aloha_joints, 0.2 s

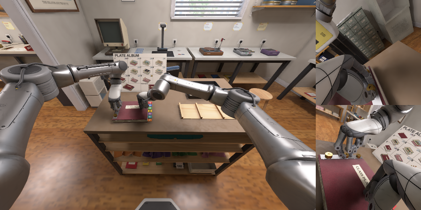R joints 72 31 -64 86 -118 51 -146, 634 108 43, 0 18 -98, 76 63 12, 0, tips 22 48 87, 18 53 135, 7 47 80, -11 44 72. L joints 85 48 -84 74 124 -105 -134, 629 261 51, 1 -2 -100, 100 5 0, 12, tips 16 -35 134, 25 -64 135, 7 -64 135, -11 -47 60. Torso joints 691. Base. Head 0 42. Camera 138 0 517, 74 0 -67, 0 -100 0
[1.476, 0.837, -1.466, 1.297, 2.165, -1.837, -2.337, 0.12, 0.016, -0.035, 0.134, 0.025, -0.064, 0.135, 0.007, -0.064, 0.135, -0.011, -0.047, 0.060, 1.261, 0.545, -1.122, 1.508, -2.065, 0.894, -2.544, 0.00, 0.022, 0.048, 0.087, 0.018, 0.053, 0.135, 0.007, 0.047, 0.080, -0.011, 0.044, 0.072, 0.691, 0.000, 0.000, 0.000, 0.001, 0.732]

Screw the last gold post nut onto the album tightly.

[1.493, 0.812, -1.490, 1.309, 2.114, -1.879, -2.439, 0.10, 0.016, -0.035, 0.133, 0.025, -0.065, 0.135, 0.007, -0.065, 0.135, -0.011, -0.047, 0.060, 1.256, 0.539, -1.128, 1.496, -2.066, 0.891, -2.550, 0.00, 0.022, 0.048, 0.087, 0.015, 0.066, 0.138, 0.006, 0.047, 0.080, -0.011, 0.043, 0.072, 0.690, 0.000, 0.000, -0.001, 0.003, 0.733]
